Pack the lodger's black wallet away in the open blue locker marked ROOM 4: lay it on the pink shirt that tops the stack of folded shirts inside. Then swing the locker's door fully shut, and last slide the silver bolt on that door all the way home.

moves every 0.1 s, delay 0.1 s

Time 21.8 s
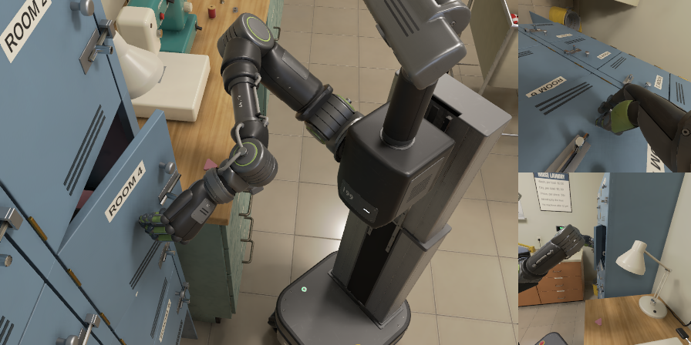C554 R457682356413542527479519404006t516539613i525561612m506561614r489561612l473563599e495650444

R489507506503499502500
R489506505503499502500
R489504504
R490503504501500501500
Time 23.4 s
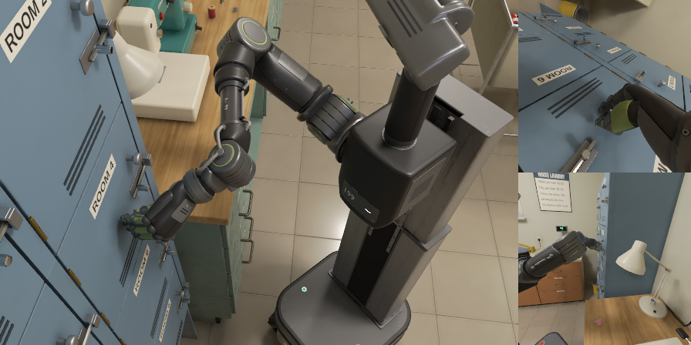C554 R448686360411537527481524405006t516539613i525561612m506561614r489560611l473563599e493655448

R511500505t500505500m500495500r500496500l500496500
R514501510t500505499i500500501m500495500r500495500l500496500
R513499515
R509499519i500499500
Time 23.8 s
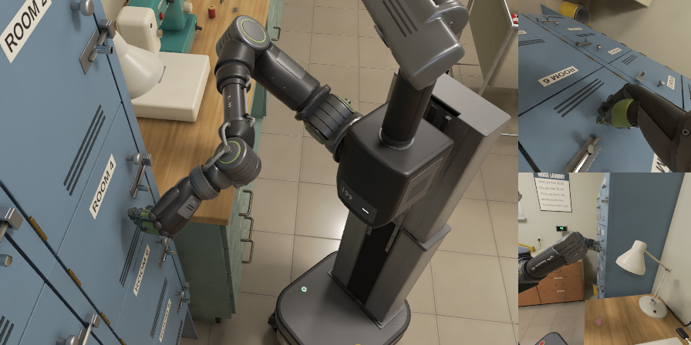C554 R451687363412537528480524405000t516544613i525560612m506556614r489557612l473558599e494655450

R505499520i500498500m500499500e499521521
R501500519t501513495i499495498m500496498e497525519
R500500518t504528486i498488495m499492496
R500499516t507538475i497482492m499488494
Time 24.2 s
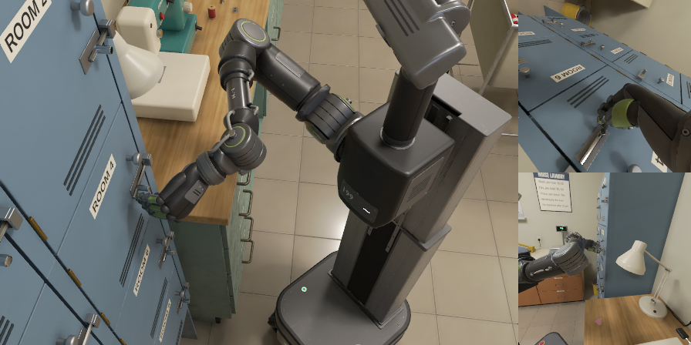C554 R452687371412537528480524405000t516547612i525557611m507555614r489555612l473557599e494663458

R500498514t506529483i498487494m499491495
R500499514t504519490i499491497m500493497e501520512
R499498515t503508496i500496499m501495498r500495499l500496499e501522512
R499498517t504515493i500492497m500492497r500495498e502522511
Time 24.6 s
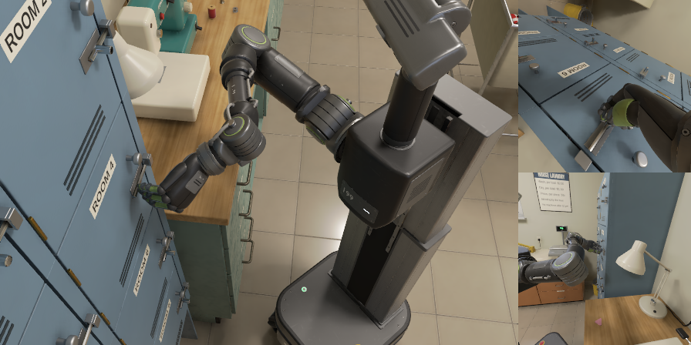C554 R452687376411537528481524405000t514552610i524557611m505557615r489556612l473557599e494670463

R500498518t507530481i498484493m500487494r500492497
R500498518t509536474i496481491m500485492r500492497
R500498517r500494498
R499498518t509532476
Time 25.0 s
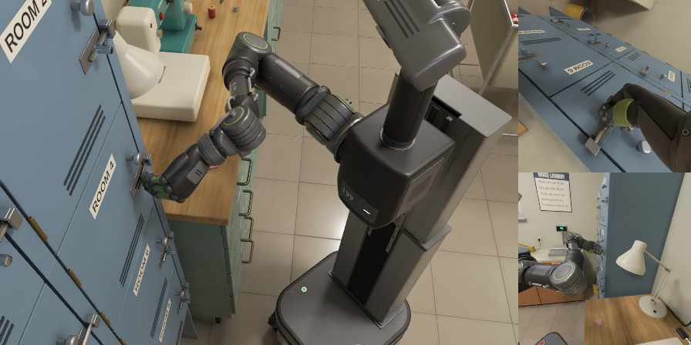C554 R452687381411537527481525405000t514555609i525556611m505558616r489555612l472553598e496678468

R498498520t509530478r500492497
R498498520
R497498518t509526481r500489496
Rt509524481m502478490
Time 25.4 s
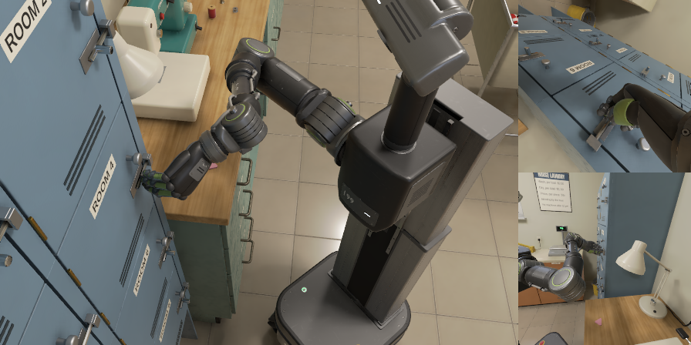C554 R452686383411536526482526405000t513561606i526554611m503564617r488560613l472553598e497682470

hold
Rt509523482m502480491r501490497
R497499510t506512492i498493497m501486494r501496499l497508502
R500499501t501480507i500518502m502513499r501524500l494531500
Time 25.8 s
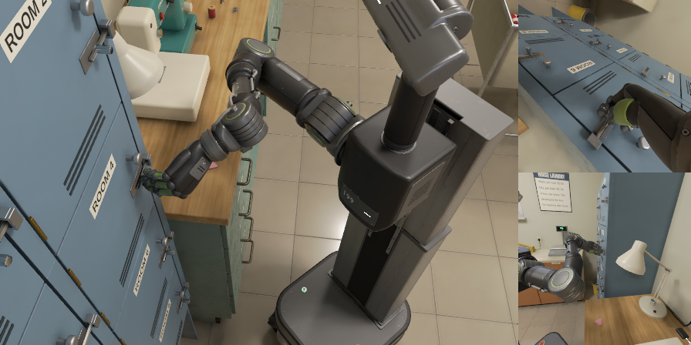C554 R453686383411536526482526405000t513563605i525554610m503566617r487562614l472553598e497683470

R503498492t500442509i501545498m502541493r499551491l495551488
R507499483t500424503i501557491m501548490r501550489l498548481
R516497478t502436498i500544490m501537490r500540485l498529484
R529493478t503464493i498522491r502514492l501511491
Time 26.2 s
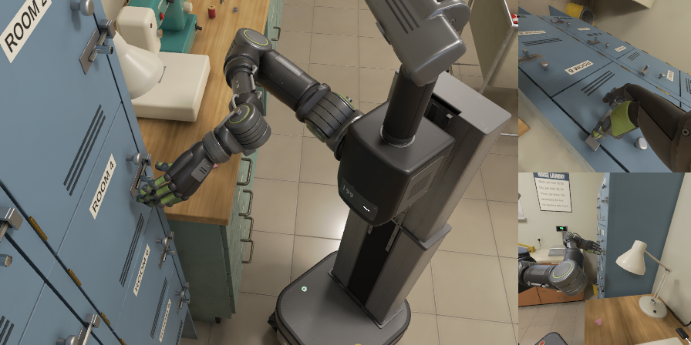C554 R454686381412537528480524405077t513508614i527599609m505604612r487607607l467602588e495675467

R538487485t502483494i498510494m501508495r501507495l501504496
R539485493r501502498l501504496
R532486498t501496497l500503497
R523489499l499503497e499492494
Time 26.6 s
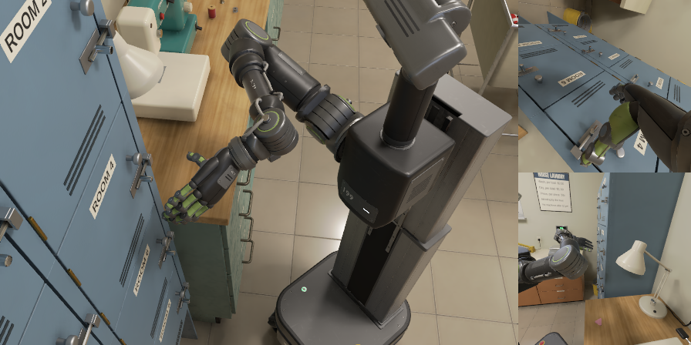C554 R468681376411537528480524405083t516483608i525615601m506616605r488617601l468609582e495665461

R513494499
hold
R502499499
hold
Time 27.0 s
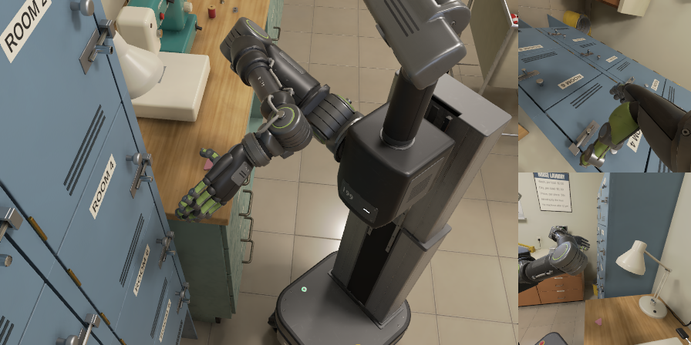C554 R473679376412537528480524405083t516483607i525615600m506617605r488617600l467610580e495663459

R501499499
hold
hold
hold
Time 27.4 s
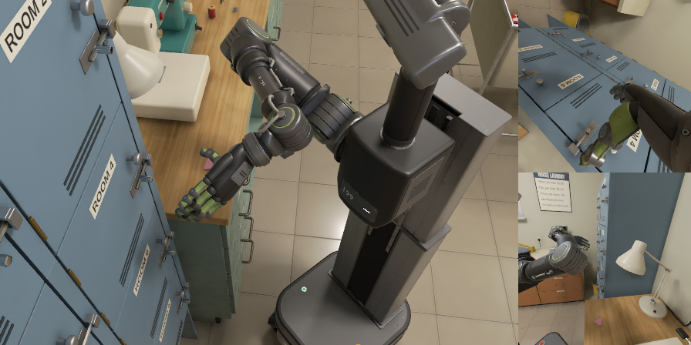C554 R473679376412537528480524405083t516483607i525615600m506617605r488617600l467610580e495662459

hold
R501499498
hold
hold
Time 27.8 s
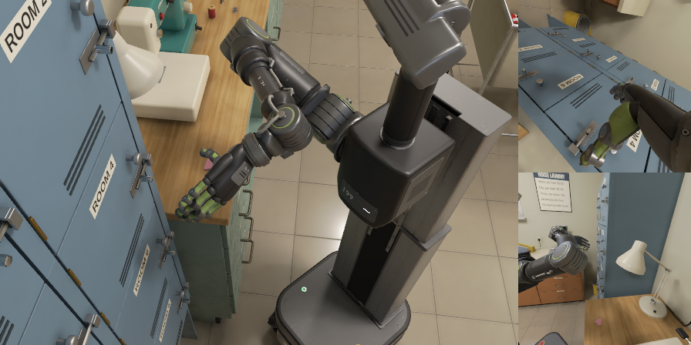C554 R473679375412537528480524405083t516483607i525615600m506617605r488617600l467610580e495662459

hold
hold
hold
hold
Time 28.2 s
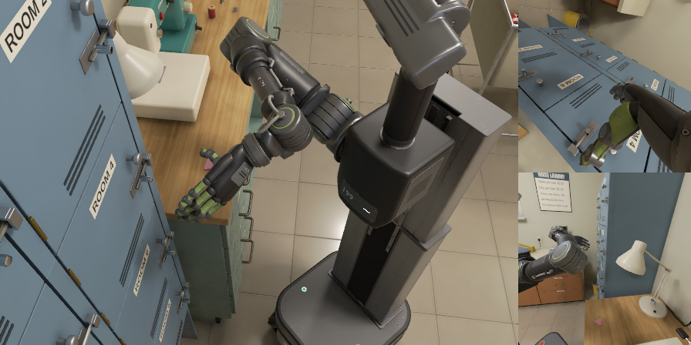C554 R473679375412537528480524405083t516483607i525615600m506617605r488617600l467610580e495662459

hold
hold
hold
hold
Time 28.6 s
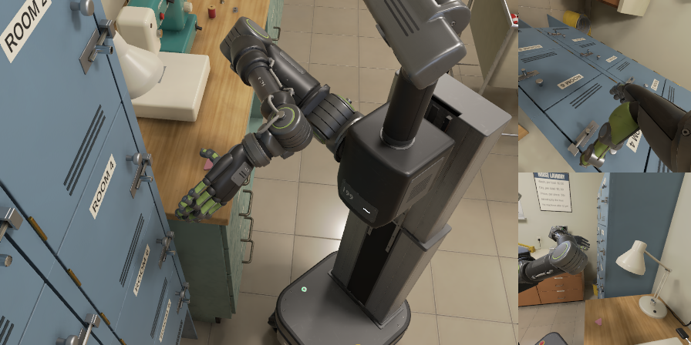C554 R473679375412537528480524405083t516483607i525615600m506617605r488617600l467610580e495662459

hold
hold
hold
hold
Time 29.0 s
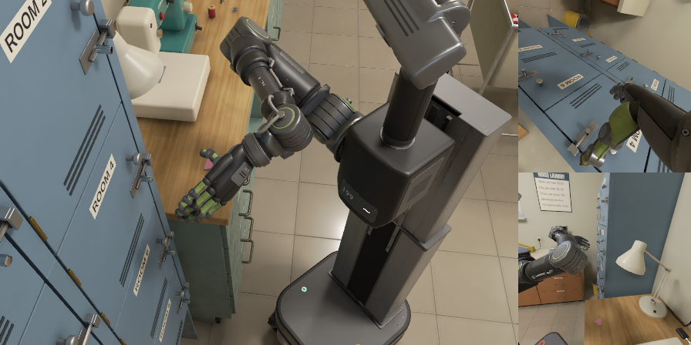C554 R473679375412537528480524405083t516483607i525615600m506617605r488617600l467610580e495662459

done
